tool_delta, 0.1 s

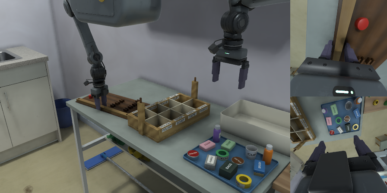R 290 329 870, 0 100 0, 67 0 -74, 94. L -274 646 1355, 0 100 0, 58 0 81, 40. Base. Camera 666, -1 40 92, 100 3 0

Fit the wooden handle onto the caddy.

R500500500 L500500500500500500460 B500500500
